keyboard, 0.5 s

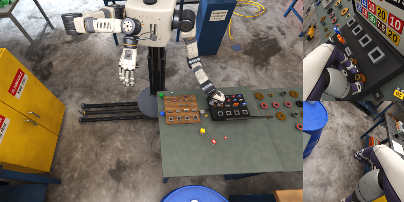R -112 640 523, 0 100 0, -22 0 -98, 96, tips 15 -12 123, 21 106 124, 4 106 125, -13 107 122, -28 104 102. L 418 1053 575, 0 100 -1, -100 0 4, 9, tips 15 -30 125, 15 -64 126, 6 -43 74, -10 -40 66, -21 -39 60. Base. Camera 2019, -3 86 50, 100 4 0

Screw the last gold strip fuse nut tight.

L> f4 e2
